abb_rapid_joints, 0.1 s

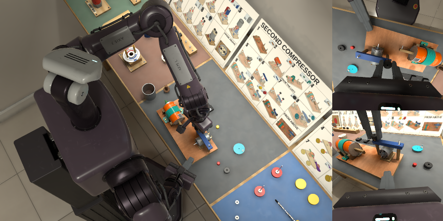R joints 4 57 -92 115 48 -14 -150, 300 -102 32, 74 43 -51, 50 -86 0, 0. L joints 110 -7 -138 101 -37 11 -154, 384 -15 96, 0 0 -100, -18 98 0, 24. Torso joints 833. Base. Camera 99 -461 1516, 14 37 -92, 87 -49 -7
T_ROB_R: MoveAbsJ [4.2,56.9,-91.6,115.0,48.0,-14.0,-150.1], vmax, fine, tool0;
T_ROB_R: g_MoveTo 0.0;
T_ROB_L: MoveAbsJ [109.9,-7.3,-138.0,101.3,-37.3,10.6,-154.3], vmax, fine, tool0;
T_ROB_L: g_MoveTo 23.7;
Set_torso [832.6];
Set_base [0.0,0.0,0.0];

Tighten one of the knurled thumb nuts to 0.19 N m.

T_ROB_R: MoveAbsJ [4.3,56.9,-91.6,114.6,47.2,-14.9,-149.8], vmax, fine, tool0;
T_ROB_L: MoveAbsJ [109.9,-7.5,-138.0,101.2,-37.4,10.8,-154.5], vmax, fine, tool0;
T_ROB_L: g_MoveTo 38.7;
Set_base [0.0,-0.1,0.0];
